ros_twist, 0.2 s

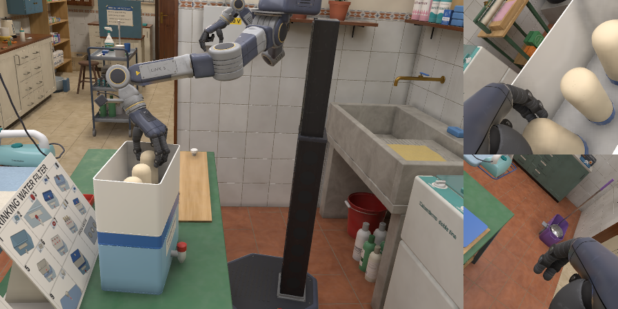R 387 -335 475, 0 0 -100, 94 33 0, 53, tips 15 13 124, 24 81 126, 7 81 125, -10 40 66, -21 39 59. L 357 624 286, 1 0 -100, 94 -34 1, 53, tips 15 -13 125, 24 -81 126, 7 -80 126, -10 -40 66, -22 -39 60. Base. Camera -23 1652 740, 13 -92 -37, -98 -16 6

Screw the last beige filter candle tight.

right_twist: {linear: {x: 0.000, y: 0.000, z: 0.000}, angular: {x: 0.00, y: 0.00, z: 0.00}}
right_gripper: {position: 0.053}
right_thumb: {thumb_x: 0.000, thumb_y: 0.000, thumb_z: 0.000}
right_index: {index_x: 0.000, index_y: 0.000, index_z: 0.000}
right_middle: {middle_x: 0.000, middle_y: 0.000, middle_z: 0.000}
right_ring: {ring_x: 0.000, ring_y: 0.000, ring_z: 0.000}
right_little: {little_x: 0.000, little_y: 0.000, little_z: 0.000}
left_twist: {linear: {x: 0.002, y: -0.002, z: 0.000}, angular: {x: 0.00, y: 0.00, z: 0.30}}
left_gripper: {position: 0.029}
left_thumb: {thumb_x: 0.000, thumb_y: -0.038, thumb_z: 0.000}
left_index: {index_x: 0.000, index_y: 0.028, index_z: 0.000}
left_middle: {middle_x: 0.000, middle_y: 0.023, middle_z: 0.000}
left_ring: {ring_x: 0.000, ring_y: 0.000, ring_z: 0.000}
left_little: {little_x: 0.000, little_y: 0.000, little_z: 0.000}
cmd_vel: {linear: {x: 0.000, y: 0.000}, angular: {z: 0.00}}
